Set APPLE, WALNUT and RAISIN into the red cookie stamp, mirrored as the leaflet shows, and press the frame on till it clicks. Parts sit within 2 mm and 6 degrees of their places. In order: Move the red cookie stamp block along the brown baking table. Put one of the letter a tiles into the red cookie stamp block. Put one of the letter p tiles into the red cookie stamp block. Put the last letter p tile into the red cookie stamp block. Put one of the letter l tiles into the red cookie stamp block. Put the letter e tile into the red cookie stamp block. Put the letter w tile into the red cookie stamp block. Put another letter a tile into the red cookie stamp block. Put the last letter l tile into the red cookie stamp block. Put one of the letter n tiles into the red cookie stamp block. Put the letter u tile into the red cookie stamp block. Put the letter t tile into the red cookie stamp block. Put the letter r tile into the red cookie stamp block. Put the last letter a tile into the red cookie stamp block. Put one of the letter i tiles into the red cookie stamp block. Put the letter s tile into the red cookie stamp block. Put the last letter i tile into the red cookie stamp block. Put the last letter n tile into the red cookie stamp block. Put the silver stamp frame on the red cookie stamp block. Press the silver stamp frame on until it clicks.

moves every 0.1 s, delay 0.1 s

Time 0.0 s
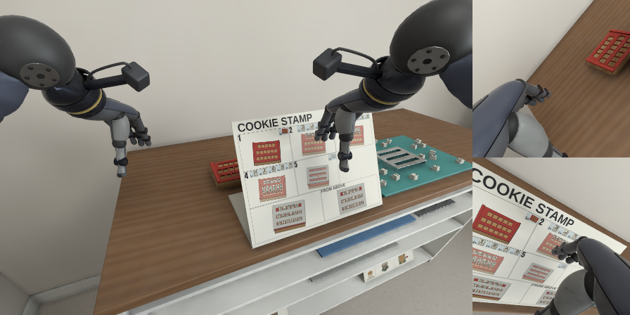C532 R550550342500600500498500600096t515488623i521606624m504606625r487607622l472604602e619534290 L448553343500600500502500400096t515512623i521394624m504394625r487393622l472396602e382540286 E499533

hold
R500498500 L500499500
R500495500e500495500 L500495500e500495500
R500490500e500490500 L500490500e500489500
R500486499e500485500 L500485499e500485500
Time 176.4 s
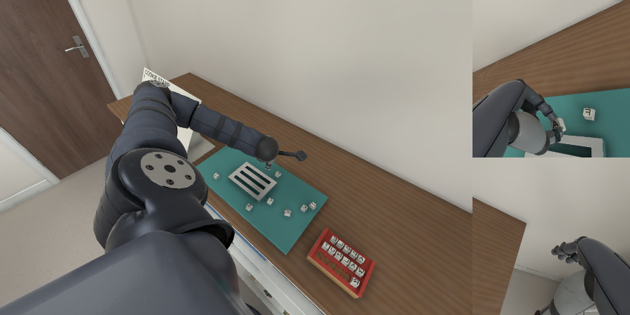C547 R621545250500600500585500552096t515488623i521606624m504606625r487607622l472604602e610530163 L533642375501600504478505403003t515465624i516441625m507455563r490458557l478459552e450566363 E559547

L529499449500505500500
L527499448500507500500e538520501
L526499447500508500500
L526500447500510500500
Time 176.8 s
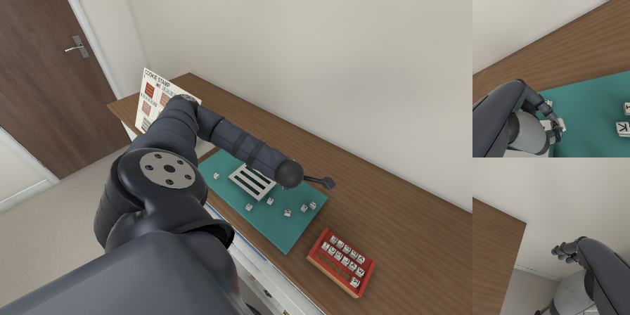C547 R621545250500600500585500552096t515488623i521606624m504606625r487607622l472604602e610530164 L546642352502600504469505405003t515465624i516441625m507455563r490458557l478459552e466575365 E559547

L524501446499511501500
L523501446499511501500e543520490
L523501445500512500500e545518487
L523501446500512500500e545518482
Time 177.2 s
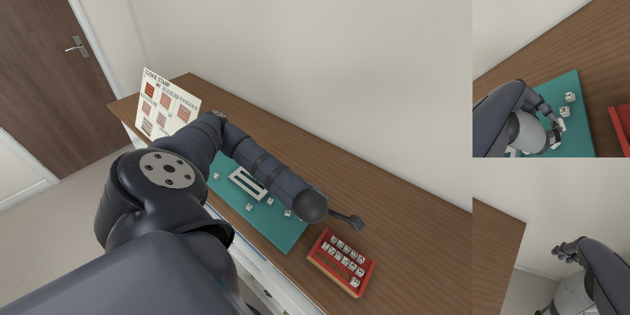C547 R621545250500600500585500552096t515488623i521606624m504606625r487607622l472604602e610530164 L557642328501600504454504411003t515465624i516441625m507455563r490458557l478459552e485585361 E559547

L524501446500512500500e544518478
L524502446499511500500e545516474
L524503448499510500500e543515472
L523503454500508500500e538512472
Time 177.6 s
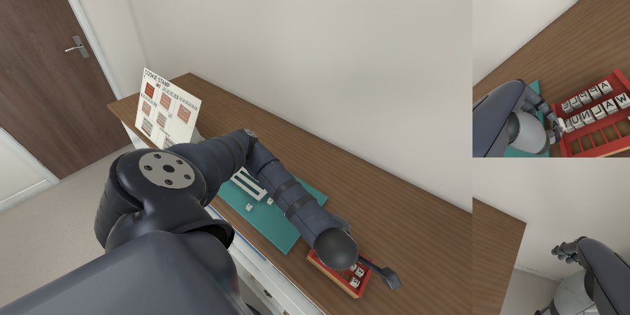C547 R621546250500600500585500552096t515488623i521606624m504606625r487607622l472604602e610530164 L568643304502600503439504421003t515465624i516441625m507455563r490458557l478459552e505593352 E559547

L520503462500505499500e530509474
L514504473500503499500
L509504483t502488496r500499499l500499499
L505503492
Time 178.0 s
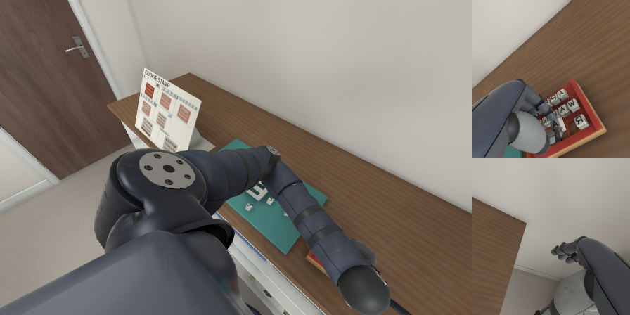C547 R621546250500600500585500552096t515488623i521606624m504606625r487607622l472604602e610530164 L576645289503600503433504426003t515465624i516441625m507455563r490457557l478459552e519598341 E559547

L502502497
hold
hold
L500505500500501500500
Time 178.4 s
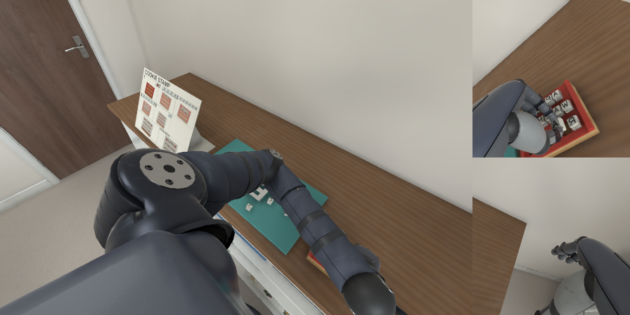C547 R621546250500600500585500552096t515488623i521606624m504606625r487607622l472604602e610530163 L577645288503600503433504425003t516465624i516441625m507455563r490457556l478458551e521599338 E559547

L501509500500502500500
L500509500
L500507500
L500506500
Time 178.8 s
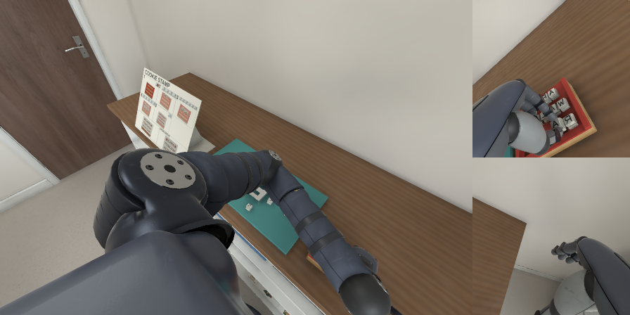C547 R621546250500600500585500552096t515488623i521606624m504606625r487607622l472604602e610530164 L577649287503600503432504427003t516465624i516441625m507455563r490457556l478458551e520600338 E559547

L500504500
L499504500
L500504500
L500503500
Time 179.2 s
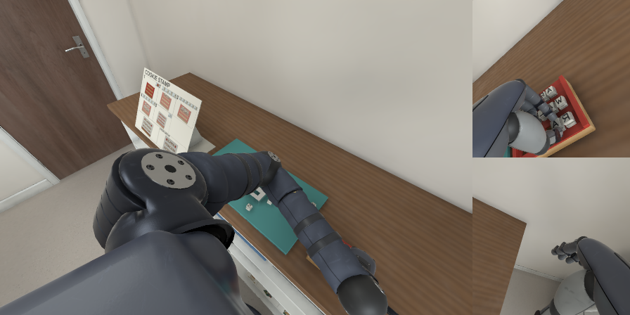C547 R621546250500600500585500552096t515488623i521606624m504606625r487607622l472604602e611530164 L577651288503600503432504427003t516465624i516441625m507455563r490457556l478458551e520601338 E559547

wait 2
Lt501491497i501509497
Lt500497499i500503499
Lt500501500i500499500
Lt500502500i500498500
Lt500503500i499497500
Lt500503500i499497500
